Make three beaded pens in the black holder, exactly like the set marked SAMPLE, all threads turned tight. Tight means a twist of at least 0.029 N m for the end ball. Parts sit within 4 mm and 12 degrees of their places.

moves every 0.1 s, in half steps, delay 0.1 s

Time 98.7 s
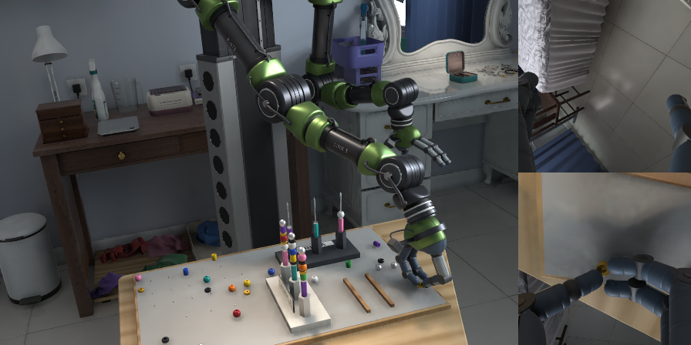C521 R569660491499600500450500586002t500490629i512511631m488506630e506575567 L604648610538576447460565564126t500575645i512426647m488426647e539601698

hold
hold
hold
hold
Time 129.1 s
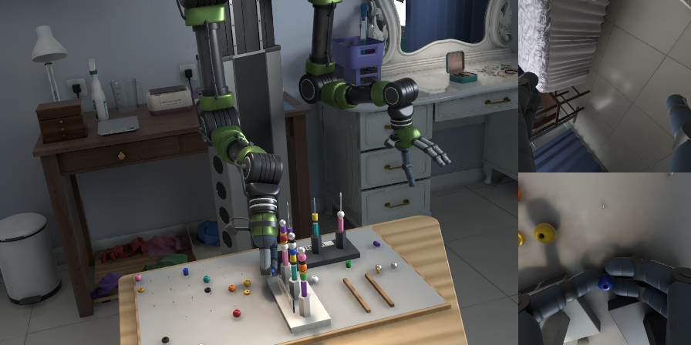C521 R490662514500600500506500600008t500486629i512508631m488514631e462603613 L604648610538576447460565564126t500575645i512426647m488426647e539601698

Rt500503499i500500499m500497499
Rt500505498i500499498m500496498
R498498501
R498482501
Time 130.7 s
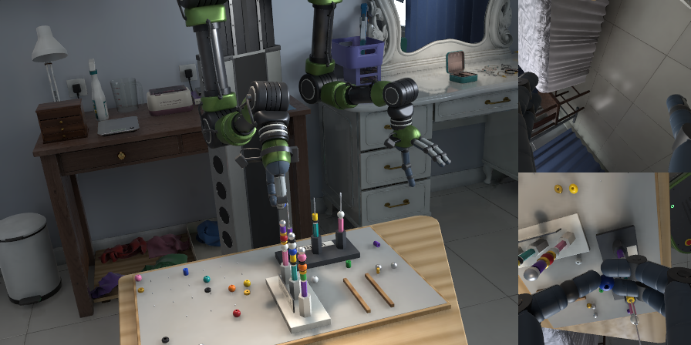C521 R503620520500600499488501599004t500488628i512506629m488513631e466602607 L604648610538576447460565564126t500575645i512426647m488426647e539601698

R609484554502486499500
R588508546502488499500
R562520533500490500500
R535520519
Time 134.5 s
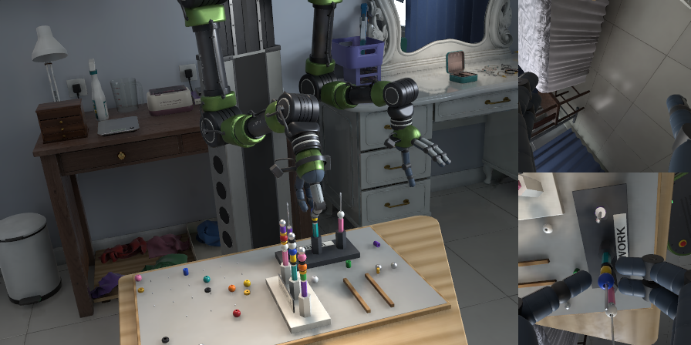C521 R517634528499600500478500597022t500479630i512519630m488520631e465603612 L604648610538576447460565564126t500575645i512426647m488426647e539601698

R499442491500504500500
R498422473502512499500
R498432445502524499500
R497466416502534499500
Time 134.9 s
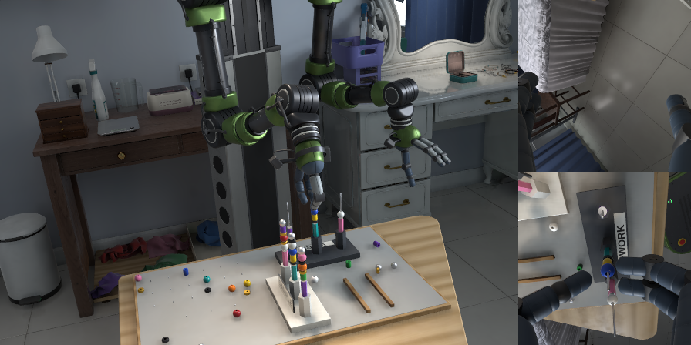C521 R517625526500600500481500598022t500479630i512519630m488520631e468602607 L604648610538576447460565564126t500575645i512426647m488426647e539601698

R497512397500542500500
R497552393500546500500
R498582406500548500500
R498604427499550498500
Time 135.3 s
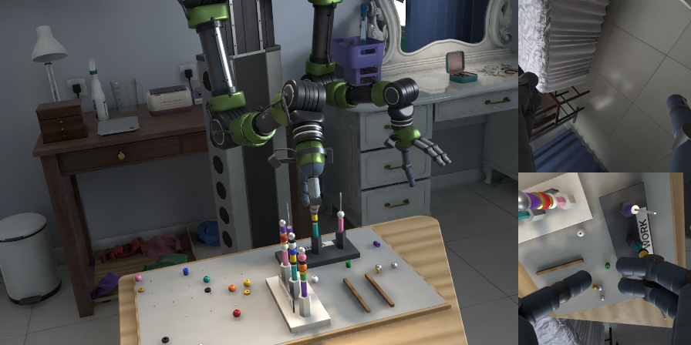C521 R516627511500600501502499600022t500479630i512519630m488520631e474600596 L604648610538576447460565564126t500575645i512426647m488426647e539601698

R498618453497546499500
R498622473497542499500
R498614489498534501500
R499594498
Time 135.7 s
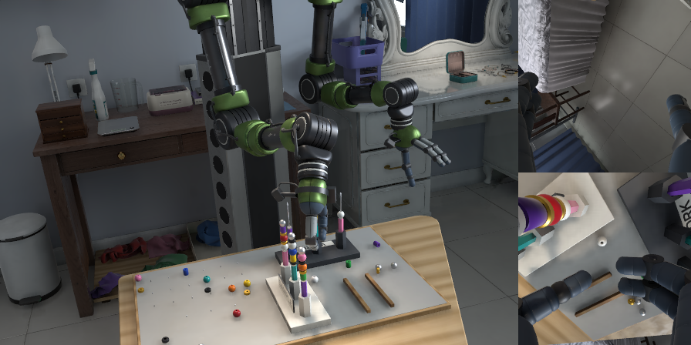C521 R516642503500600501524499597022t500479630i512519630m488520631e476599593 L604648610538576447460565564126t500575645i512426647m488426647e539601698

R499566503497514499500
R499538503
hold
R499504503500500500500
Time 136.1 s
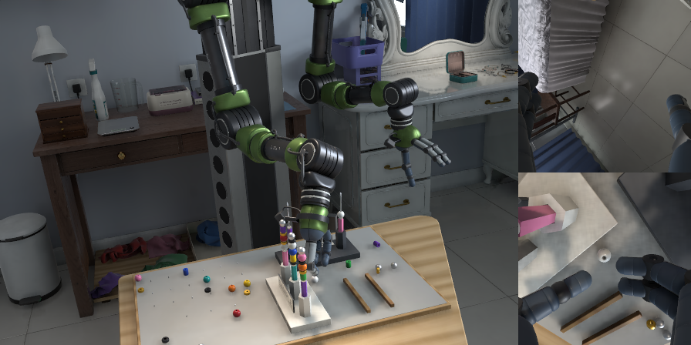C521 R516655503500600500534500594022t500479630i512519630m488520631e476599593 L604648610538576447460565564126t500575645i512426647m488426647e539601698

R499500503
hold
hold
R498516501
R497532502
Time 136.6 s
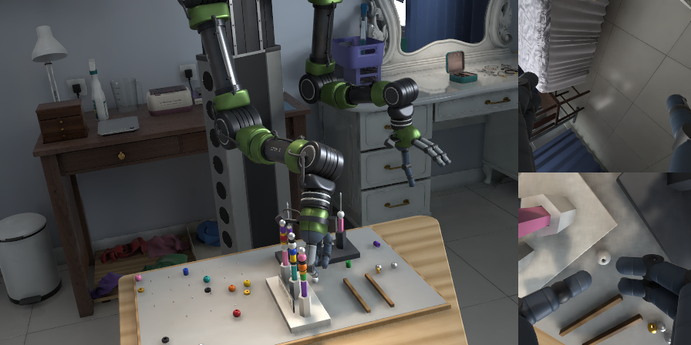C521 R516655503500600500534499594022t500479630i512519630m488520631e476599592 L604648610538576447460565564126t500575645i512426647m488426647e539601698

R497540502
R497536502498500501500
R498524501
hold
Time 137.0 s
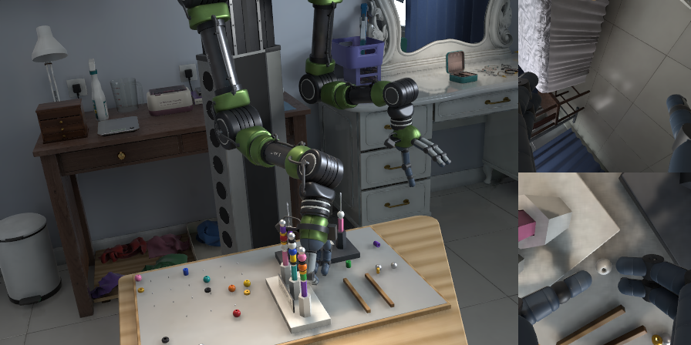C521 R516661503500600500534500594022t500479630i512519630m488520631e476599592 L604648610538576447460565564126t500575645i512426647m488426647e539601698

hold
Ri500501500
hold
hold
Rt500505500i500495500m500495499
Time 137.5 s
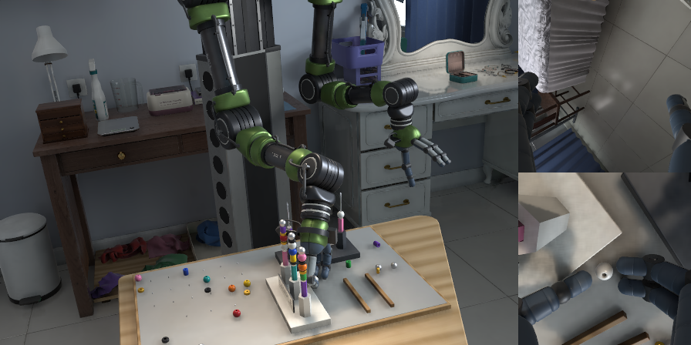C521 R516662503500600500534500594023t500480629i512519630m488520631e476599592 L604648610538576447460565564126t500575645i512426647m488426647e539601698

Ri500495500
Rm500495500
Rt500505500i500495500m500495500
Rt500505500i500495500m500495500
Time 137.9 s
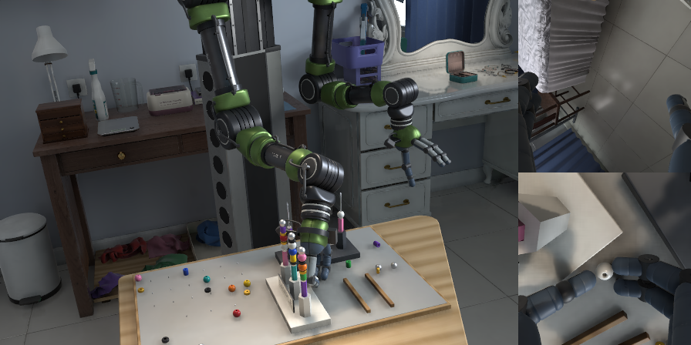C521 R516662503500600500534500594013t500484629i512514630m488514631e476599592 L604648610538576447460565564126t500575645i512426647m488426647e539601698

Ri500495500m500495500
Rt500499500i500501500m500495500
Ri500501500m500495500
Rm500495500
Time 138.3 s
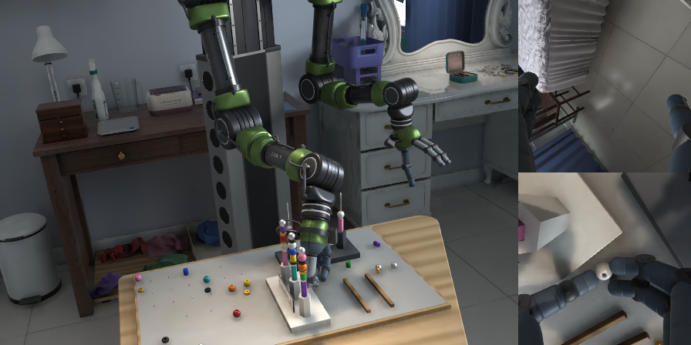C521 R516662503500600500534500594008t500486629i512513631m488508631e476599592 L604648610538576447460565564126t500575645i512426647m488426647e539601698

Rt500501500i500498499m500500499
Rt500503499i500497499m500500499
Rt500505498i500496498m500500498
R498488501t500504498m500499499
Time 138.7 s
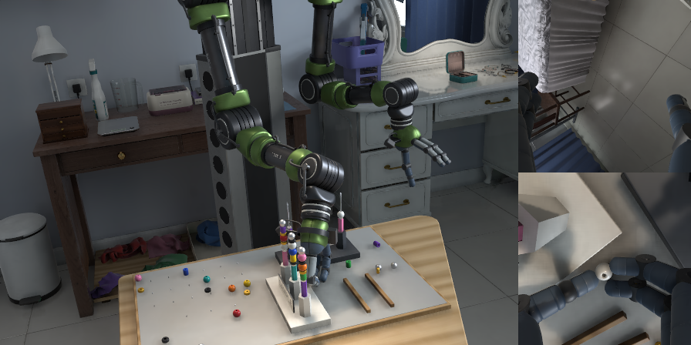C521 R516662503500600500534500594006t500487629i512513631m488507629e476599592 L604648610538576447460565564126t500575645i512426647m488426647e539601698

R499470503
R499440503i500496498
R499408503500496500500
R501380509500494500500
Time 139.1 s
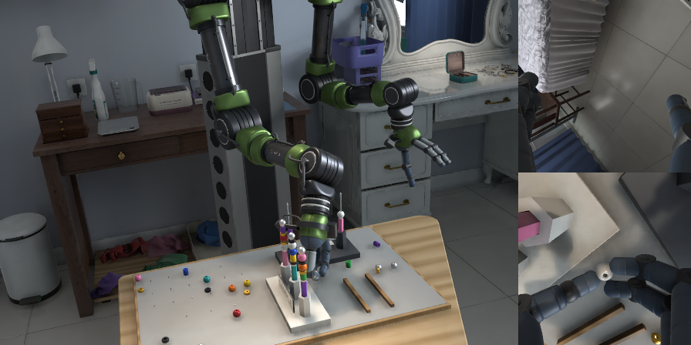C521 R516655503500600500534500594005t500487628i512513631m488506629e476599593 L604648610538576447460565564126t500575645i512426647m488426647e539601698

R504362519500490500500
R506358538500488500500
R512362560502486499500
R517378583502488499500
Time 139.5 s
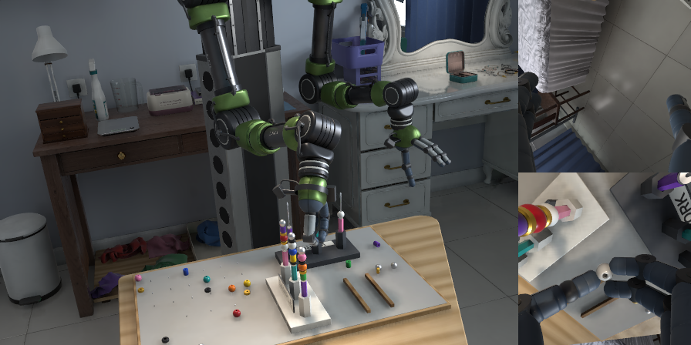C521 R517634507500600499528501596005t500487628i512513631m488506629e476599594 L604648610538576447460565564126t500575645i512426647m488426647e539601698

R520400604503488501500
R522430608501490502500
R519458598501492502500
R513480573
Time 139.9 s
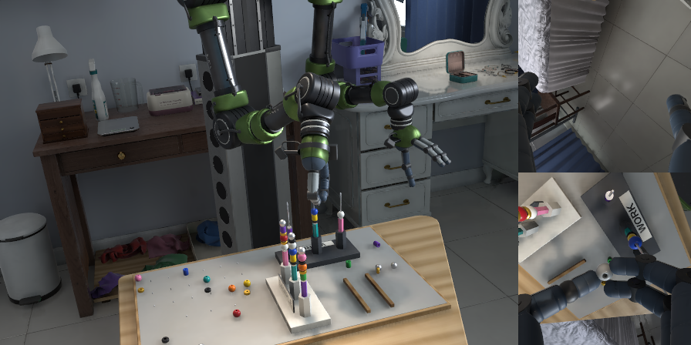C521 R520621522500600499523501597005t500487628i512513631m488506629e474601601 L604648610538576447460565564126t500575645i512426647m488426647e539601698

R508492544
R503498521502498499500
hold
hold
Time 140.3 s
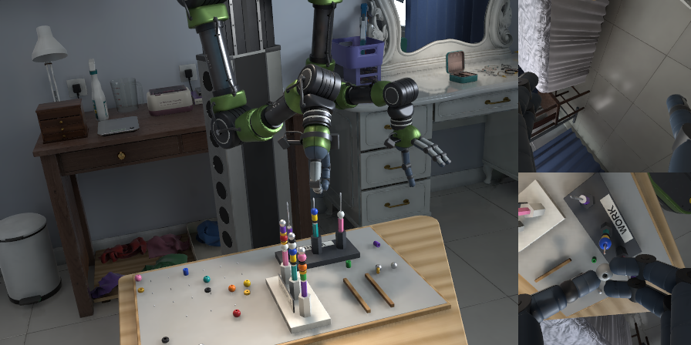C521 R521620527500600500521500598005t500487628i512513631m488506629e473601603 L604648610538576447460565564126t500575645i512426647m488426647e539601698

hold
hold
R490508503
R482516506
R482524506
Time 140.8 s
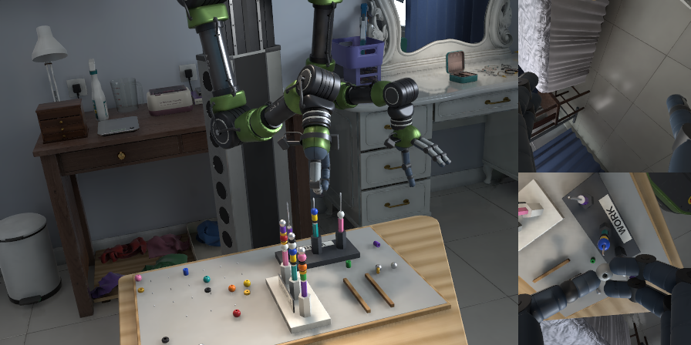C521 R521621528500600500521500598005t500487628i512513631m488506629e473602604 L604648610538576447460565564126t500575645i512426647m488426647e539601698

R489528504
R495530503
R497534502
R498534501
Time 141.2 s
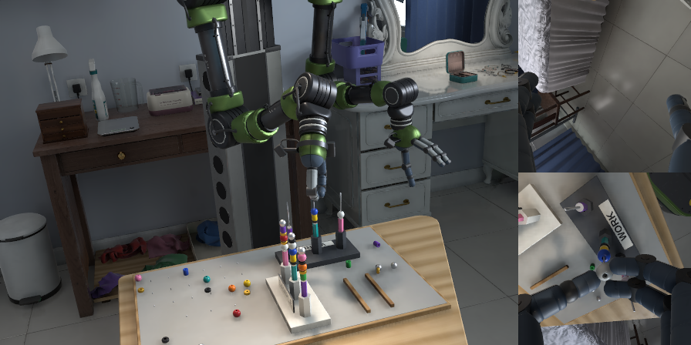C521 R519625528500600500521500598005t500487628i512513631m488506629e471602606 L604648610538576447460565564126t500575645i512426647m488426647e539601698

R498530501
R498520501
hold
R499504503
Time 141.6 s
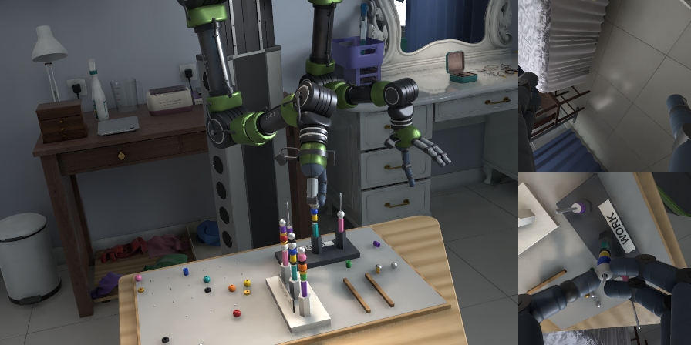C521 R519630528500600500521500598005t500487628i512513631m488506629e470602607 L604648610538576447460565564126t500575645i512426647m488426647e539601698

hold
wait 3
Rt500502499
Rt500501500i500499500
Rt500499500i500501500m500501500
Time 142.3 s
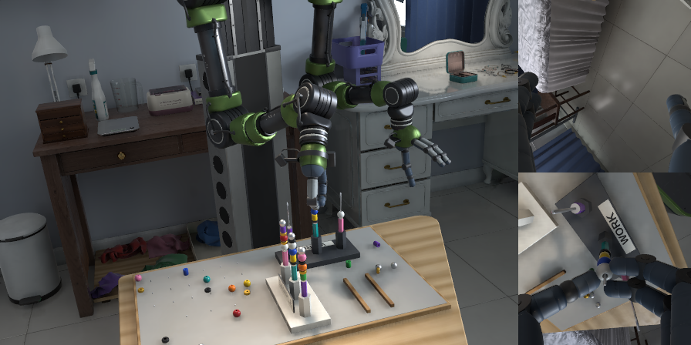C521 R519630528500600500521500598005t500487628i512513631m488506629e469602607 L604648610538576447460565564126t500575645i512426647m488426647e539601698

R500498500t500498500i500502500m500502500
Rt500496500i500503500m500504500
Rt500495500i500504500m500505500
Rt500494501i500505500m500511501
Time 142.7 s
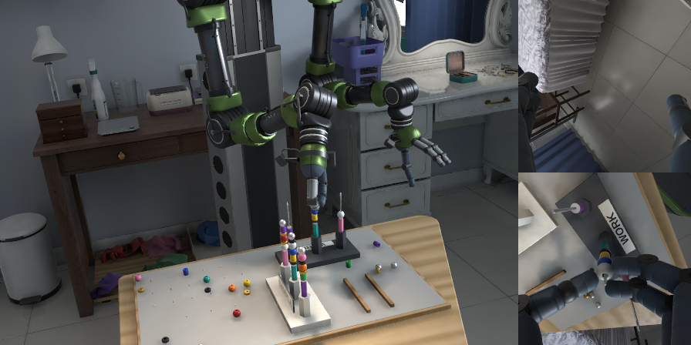C521 R519630528500600500521500598010t500484628i512516631m488508629e470602607 L604648610538576447460565564126t500575645i512426647m488426647e539601698

Rt500496501
Rm500507501
Rm500504501
R498494501
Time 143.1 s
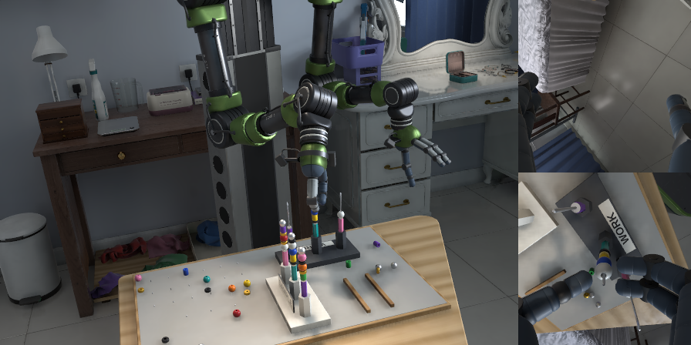C521 R519630528500600500521500598021t500480629i512520631m488518630e470602607 L604648610538576447460565564126t500575645i512426647m488426647e539601698

R502474499500502500500
R509452492500506500500
R536442470502522499500
R563448446504542500500
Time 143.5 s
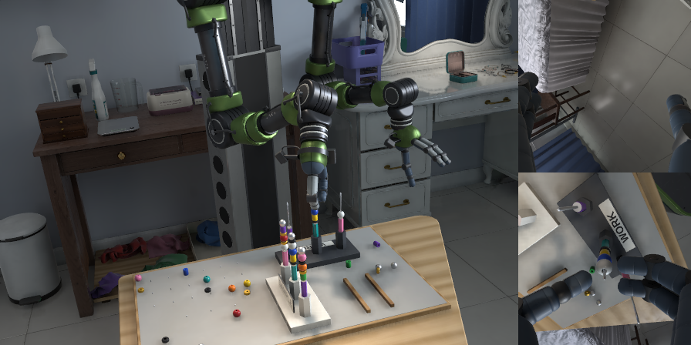C521 R520626527500600500523500597023t500480629i512520631m488519630e472602604 L604648610538576447460565564126t500575645i512426647m488426647e539601698

R579486433506564499500
R579528433507576500500
R558578449506580499500
R536614467506578499500
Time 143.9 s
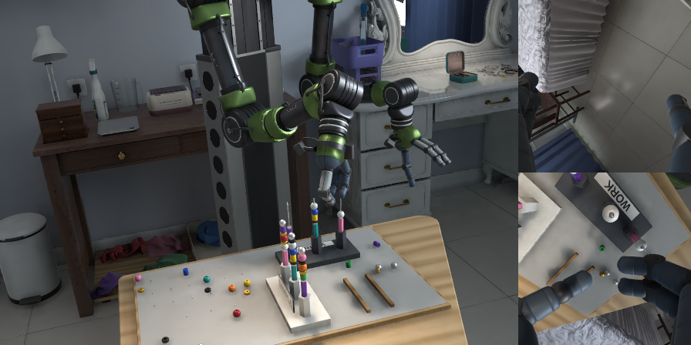C521 R531625518501600504552496585023t500480629i512520631m488519630e486596590 L604648610538576447460565564126t500575645i512426647m488426647e539601698

R514634485504572500500
R504638495504564500500
R499622498502548499500
R498598501502532499500
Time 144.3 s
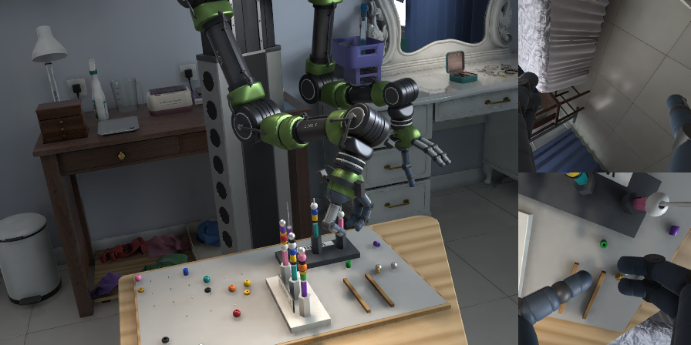C521 R535645515503600506580494560023t500480629i512520631m488519630e490593585 L604648610538576447460565564126t500575645i512426647m488426647e539601698

R498560501
hold
hold
hold
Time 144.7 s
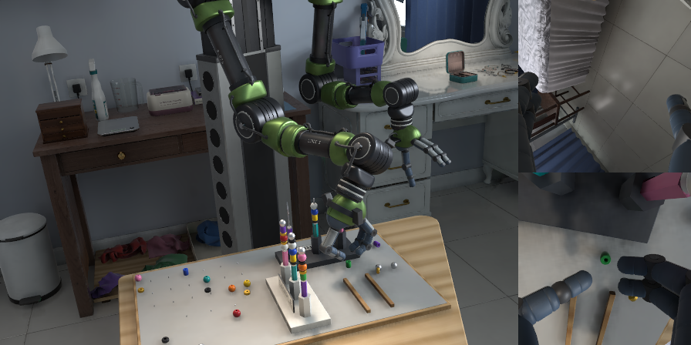C521 R535655514504600506586494551023t500480629i512520631m488519630e490593584 L604648610538576447460565564126t500575645i512426647m488426647e539601698

hold
R498500501
R498504501
R498518501
R498532501
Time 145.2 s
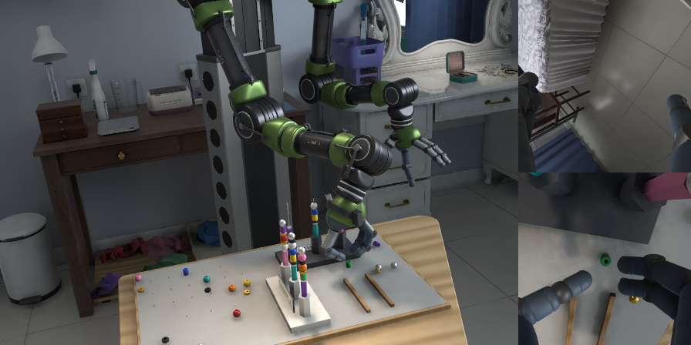C521 R535655515504600506586494551023t500480629i512520631m488519630e490593584 L604648610538576447460565564126t500575645i512426647m488426647e539601698

R498538501
R500536500
R498524501497500499500
hold
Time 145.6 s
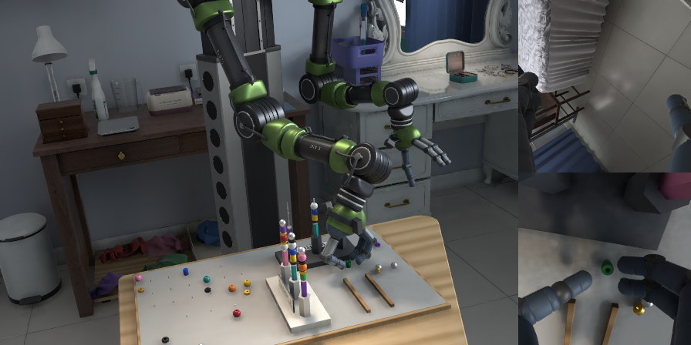C521 R535660515504600506586494551023t500480629i512520631m488519630e490592584 L604648610538576447460565564126t500575645i512426647m488426647e539601698

R499504503
hold
Rt500499501
hold
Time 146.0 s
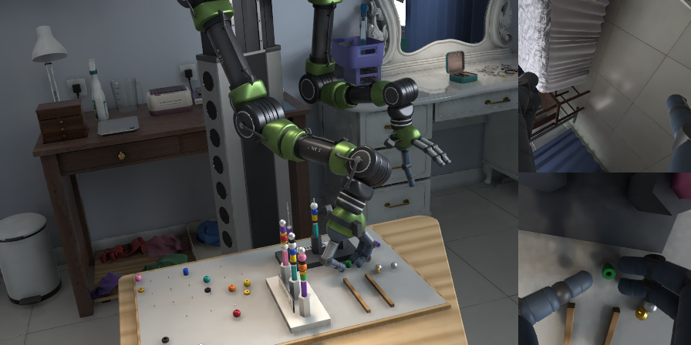C521 R535662514504600505586494551022t500480629i512520631m488519630e490592584 L604648610538576447460565564126t500575645i512426647m488426647e539601698

Rt500503501i500495499m500496500
Rt500504500m500495500
Rt500504501i500495500
Rt500505500i500495500m500495500
Ri500495500m500495500
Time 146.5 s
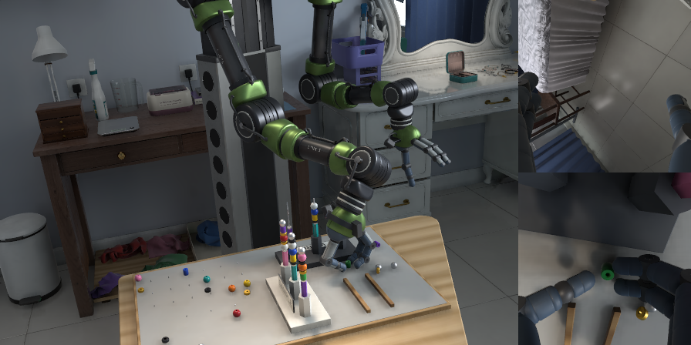C521 R534662514504600505586494551014t500483629i512515631m488514630e490592584 L604648610538576447460565564126t500575645i512426647m488426647e539601698

Rt500505500i500495500m500495500
Rt500504501i500495500m500495500
Rt500504501i500495500m500495500
Rt500499501i500500499m500495500
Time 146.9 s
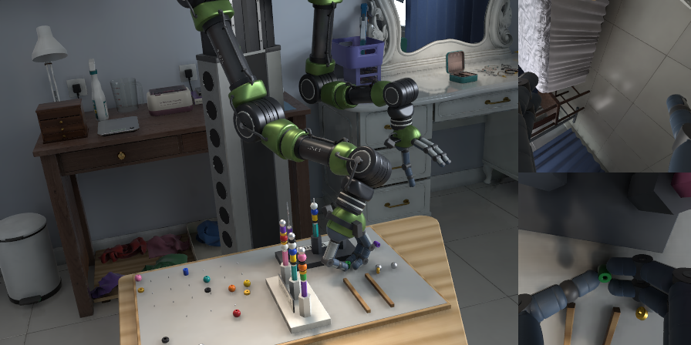C521 R534662514504600505586494551005t500487629i512510631m488509631e490592584 L604648610538576447460565564126t500575645i512426647m488426647e539601698

Rt500501500i500499499m500500499
Rt500502498i500497498m500500499
Rt500504498i500495498m500499499
R499500503
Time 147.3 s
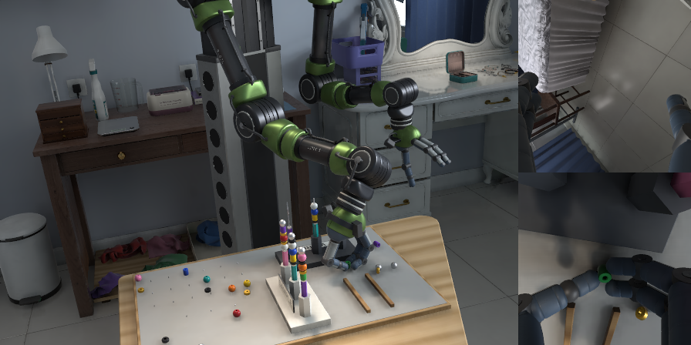C521 R535662514504600505586494551003t500488628i512510631m488507630e490592584 L604648610538576447460565564126t500575645i512426647m488426647e539601698

R499484503502496499500
R498464504500494500500
R491434505500484500500
R485410506498476501500
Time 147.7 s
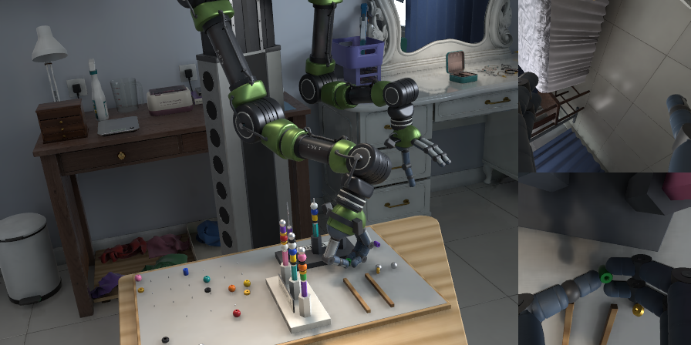C521 R534658515504600505584494554002t500489628i512510631m488506629e489593585 L604648610538576447460565564126t500575645i512426647m488426647e539601698

R479388508496466500500
R473374509496460500500
R468368512497452502500
R460368514495444503500
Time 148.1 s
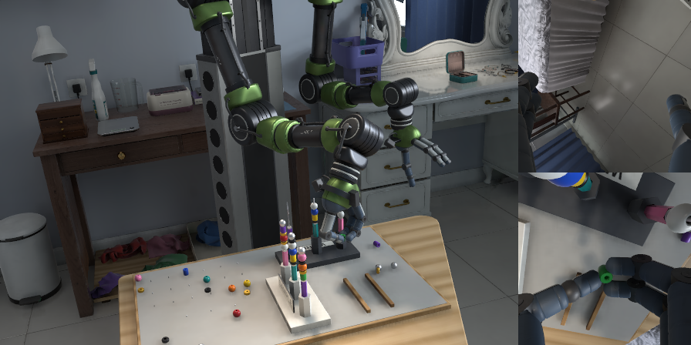C521 R531640516503600504572495569002t500489628i512510631m488506629e485596590 L604648610538576447460565564126t500575645i512426647m488426647e539601698

R442378520495438503500
R421396528494434501500
R403424532494438501500
R393452535495444503500
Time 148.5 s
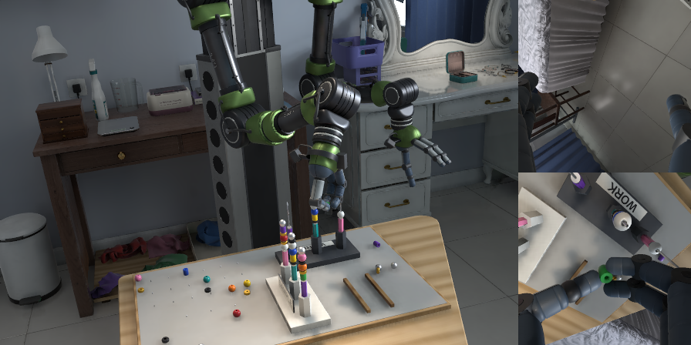C521 R521623519501600502546498589002t500489628i512510631m488506629e478599596 L604648610538576447460565564126t500575645i512426647m488426647e539601698

R403474532495458503500
R420488526497470502500
R450494518i500495497
hold
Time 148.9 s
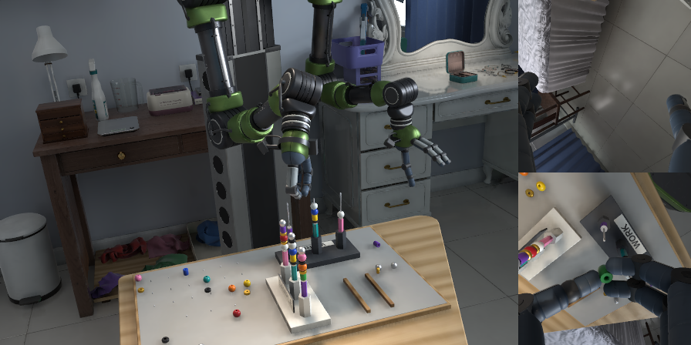C521 R508620523500600500528500596002t500489628i512510631m488506629e469602605 L604648610538576447460565564126t500575645i512426647m488426647e539601698

hold
R497500502
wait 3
R491504505
R485508509
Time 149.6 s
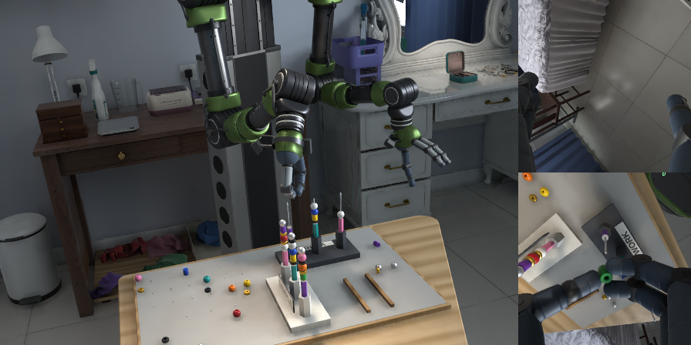C521 R507620524500600500527500596002t500489628i512510631m488506629e468602606 L604648610538576447460565564126t500575645i512426647m488426647e539601698

R481514511
R483518510
R488520507
R493522504
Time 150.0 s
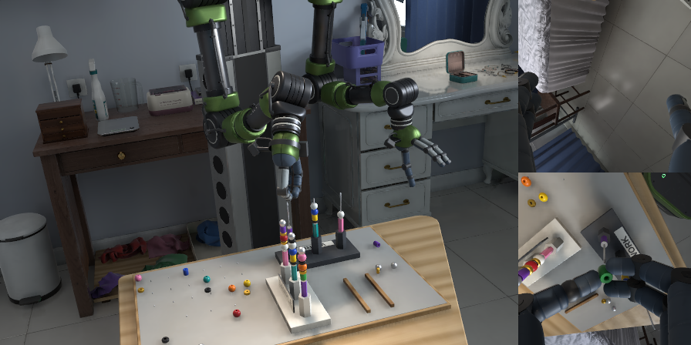C521 R505622525500600500527500596002t500489628i512510631m488506629e467603608 L604648610538576447460565564126t500575645i512426647m488426647e539601698

R497530502
R498542501
R500554500
R502562499
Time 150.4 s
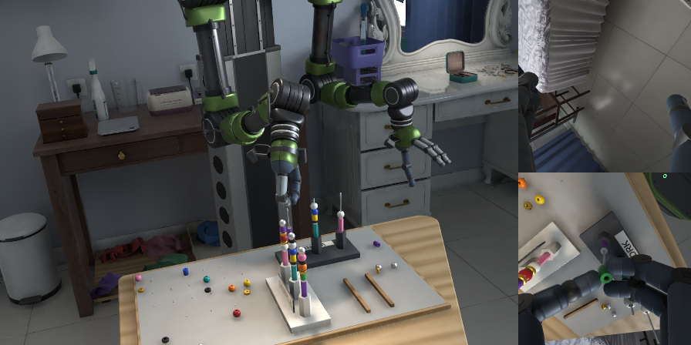C521 R504628525500600500527500596002t500489628i512510631m488506629e465603611 L604648610538576447460565564126t500575645i512426647m488426647e539601698

R502562499
R502554499
R500538500
Rt500501501
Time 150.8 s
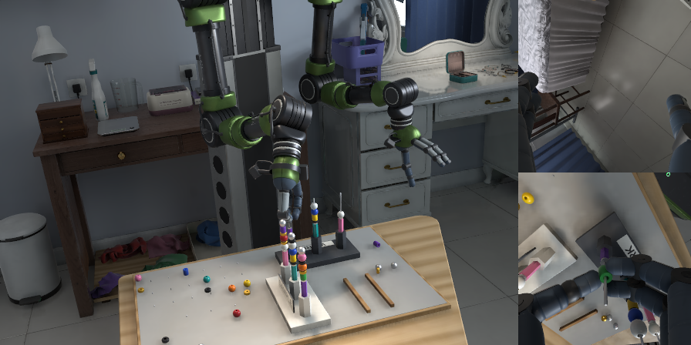C521 R504637525500600500527500596002t500489628i512510631m488506629e464603612 L604648610538576447460565564126t500575645i512426647m488426647e539601698

Rt500500501m500501501
Ri500496498
hold
Rm500501500
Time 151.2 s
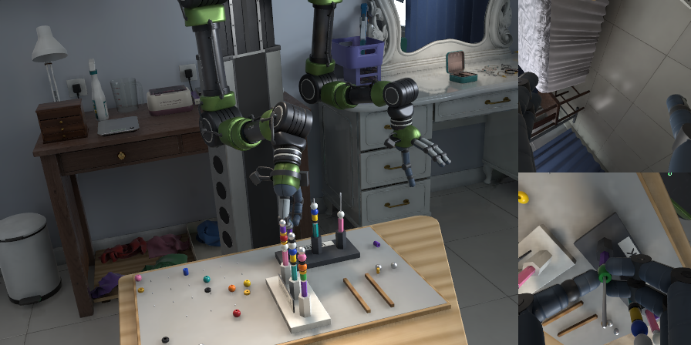C521 R504639525500600500527500596003t500488630i512509631m488506630e464603613 L604648610538576447460565564126t500575645i512426647m488426647e539601698

Ri500497499
Ri500499500
Rt500499500i500501500
Rt500497500i500502500m500502500
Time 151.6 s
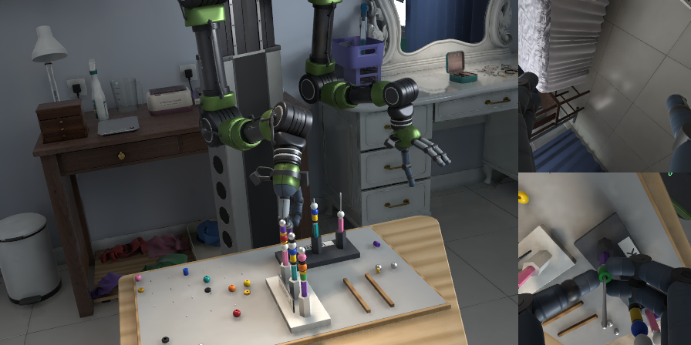C521 R504639525500600500527500596003t500488630i512510631m488507630e464603613 L604648610538576447460565564126t500575645i512426647m488426647e539601698

Rt500496500i500503499m500503500
Rt500495500i500505499m500505500
Rt500494500i500508500m500511501
Ri500507500
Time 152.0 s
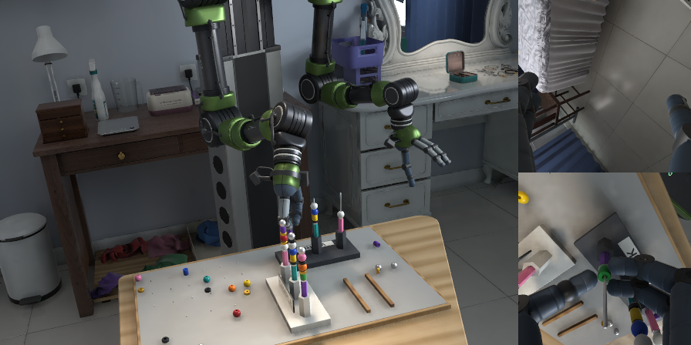C521 R504639525500600500527500596010t500484630i512513631m488510630e464603613 L604648610538576447460565564126t500575645i512426647m488426647e539601698

hold
Rm500503500
R498494501
R498474501
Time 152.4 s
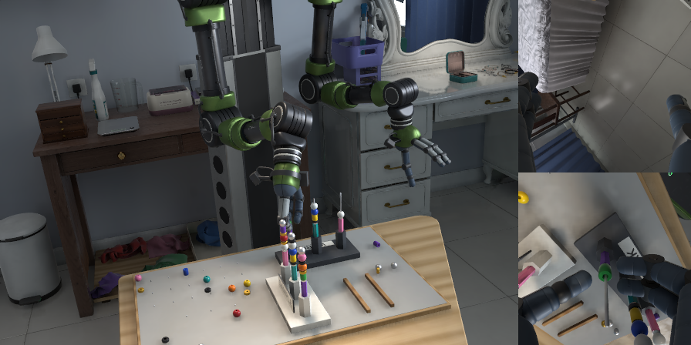C521 R504639525500600500527500596023t500479630i512519631m488519631e464603613 L604648610538576447460565564126t500575645i512426647m488426647e539601698

R498450501
R490416499500504500500
R479398496500512500500
R447412489500532500500
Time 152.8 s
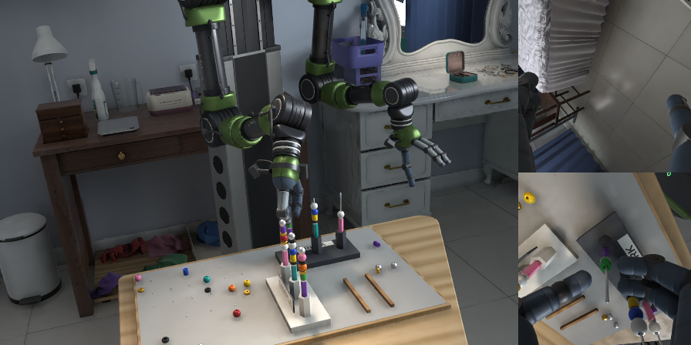C521 R504631524500600500527500596023t500479630i512520631m488519631e465603610 L604648610538576447460565564126t500575645i512426647m488426647e539601698

R414444481500552500500
R387486474500564500500
R373516470500566500500
R366536470501568502500
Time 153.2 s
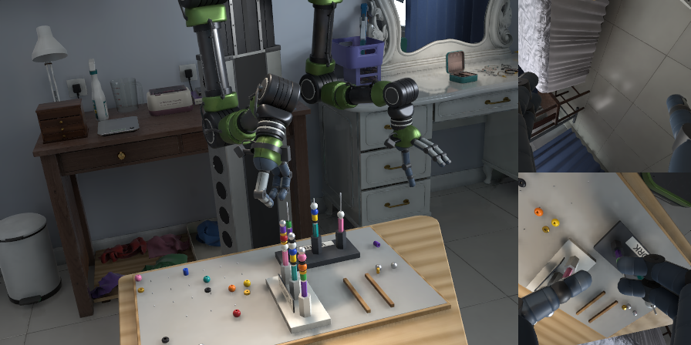C521 R491623521501600499551500586023t500479630i512520631m488519631e465603608 L604648610538576447460565564126t500575645i512426647m488426647e539601698

R364546471501568502500
R364552471501572502500
R366554470501574502500
R366554470499576503500
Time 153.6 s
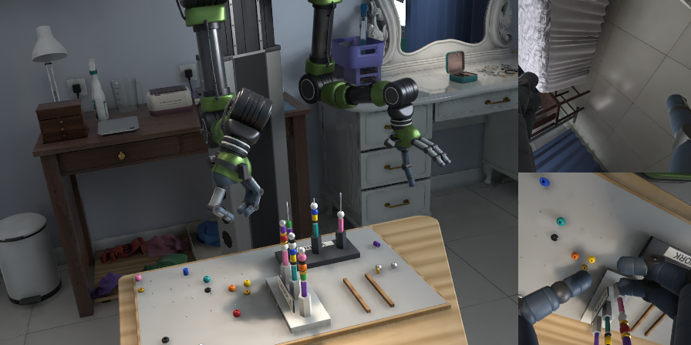C521 R471630517501600500578499562023t500479630i512520631m488519631e464602606 L604648610538576447460565564126t500575645i512426647m488426647e539601698

R365554468499578503500
R364554471499576503500
R366554470499574503500
R366554470499570503500
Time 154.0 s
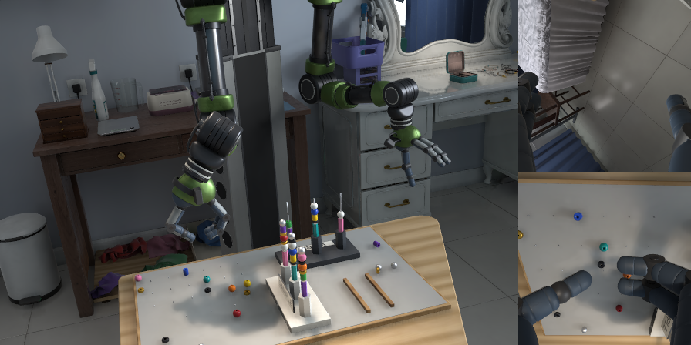C521 R453637513501600500595499531023t500479630i512520631m488519631e463602601 L604648610538576447460565564126t500575645i512426647m488426647e539601698

R366554470498564501500
R372556471498558501500
R383558474500552500500
R410556481501542502500
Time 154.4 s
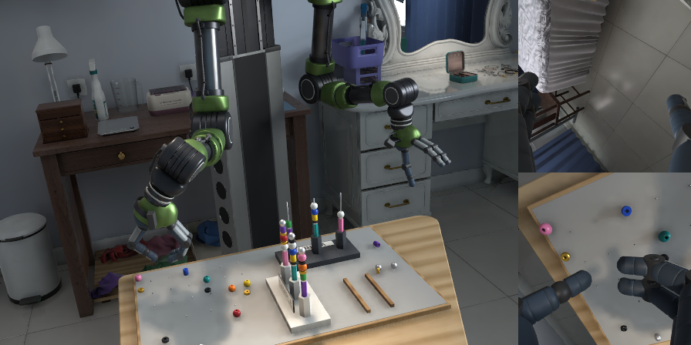C521 R430647507501600500600499492023t500479630i512520631m488519631e457599590 L604648610538576447460565564126t500575645i512426647m488426647e539601698

R439550487499532503500
R467536496499520503500
R486518499
hold
